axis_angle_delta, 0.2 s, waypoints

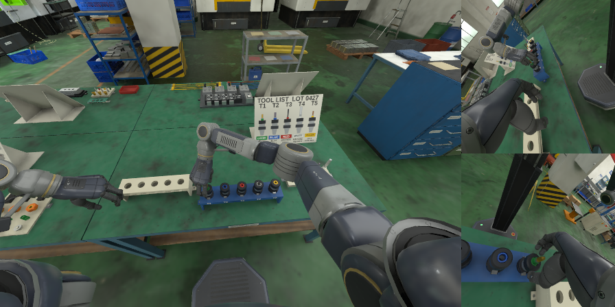R 430 65 156, 0 1 -100, -93 37 0, 47, tips 15 18 125, 24 83 124, 6 77 126, -10 41 62, -22 40 56. L 341 374 255, 0 0 -100, -25 97 0, 40, tips 15 -19 124, 24 -74 125, 7 -74 125, -10 -40 66, -21 -39 60. Base. Camera 111 -5 743, 64 -6 -77, -9 -100 0

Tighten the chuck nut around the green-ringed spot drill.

right position: 0.0 0.1 0.1; rotation: 0.00 0.00 1.00 23.5; gripper: 4.6; thumb: 0.0 -0.1 0.0; index: 0.0 -0.6 0.1; middle: 0.0 0.0 0.0; ring: 0.0 0.0 0.2; little: 0.0 0.1 0.1
left position: 0.0 0.0 0.0; gripper: 4.0; thumb: 0.0 0.0 0.0; index: 0.0 0.0 0.0; middle: 0.0 0.0 0.0; ring: 0.0 0.0 0.0; little: 0.0 0.0 0.0
base: 0.0 0.0 0.0
